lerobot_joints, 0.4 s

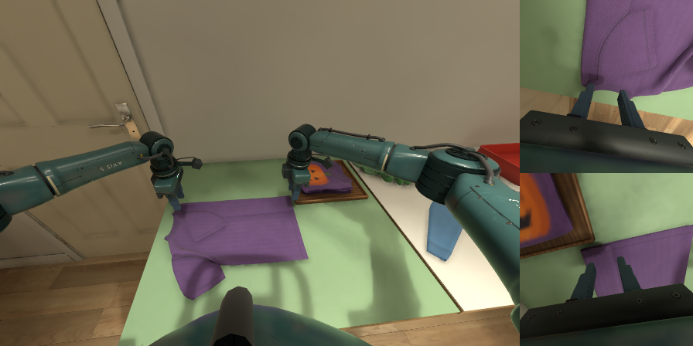R joints 79 29 -89 73 82 -82 -45, 553 -166 877, 1 1 -100, -100 0 -1, 36. L joints 80 35 -91 76 -97 81 -48, 548 212 878, 1 1 -100, -100 0 -1, 40. Torso joints 405. Base. Head -6 40. Camera 114 -8 1343, 76 -7 -65, -10 -100 0
{"right_j1.pos": 78.9, "right_j2.pos": 29.0, "right_j3.pos": -89.5, "right_j4.pos": 73.1, "right_j5.pos": 82.0, "right_j6.pos": -81.9, "right_j7.pos": -45.4, "right_grip.pos": 33, "left_j1.pos": 79.8, "left_j2.pos": 35.1, "left_j3.pos": -90.9, "left_j4.pos": 76.1, "left_j5.pos": -97.5, "left_j6.pos": 81.5, "left_j7.pos": -48.1, "left_grip.pos": 36, "t1.pos": 405.2, "forward.pos": 0.0, "left.pos": 0.0, "turn_left.pos": 0.0, "pan.pos": -5.6, "tilt.pos": 40.2}

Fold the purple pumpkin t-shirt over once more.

{"right_j1.pos": 78.0, "right_j2.pos": 36.2, "right_j3.pos": -89.3, "right_j4.pos": 89.5, "right_j5.pos": 80.2, "right_j6.pos": -83.0, "right_j7.pos": -36.2, "right_grip.pos": 33, "left_j1.pos": 79.5, "left_j2.pos": 41.6, "left_j3.pos": -91.3, "left_j4.pos": 94.4, "left_j5.pos": -99.1, "left_j6.pos": 82.7, "left_j7.pos": -36.3, "left_grip.pos": 36, "t1.pos": 405.2, "forward.pos": -0.2, "left.pos": 0.2, "turn_left.pos": 0.0, "pan.pos": -5.6, "tilt.pos": 40.2}
